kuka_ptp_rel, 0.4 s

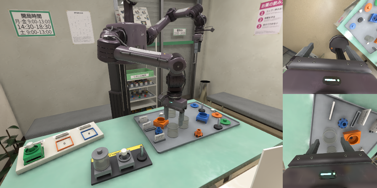R joints 72 52 -86 82 -78 -9 44, 509 -311 87, 0 0 -100, -96 27 0, 72. L joints 145 43 -137 100 -80 36 134, 483 285 377, 0 0 -100, 0 -100 0, 110. Torso joints 845. Base. Camera 698 -882 452, -51 79 -35, 85 53 -5

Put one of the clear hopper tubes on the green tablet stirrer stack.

R: PTP_REL {A1 -3.14, A2 -1.37, A3 -1.04, A4 -3.09, A5 4.14, A6 -0.94, A7 -2.17}
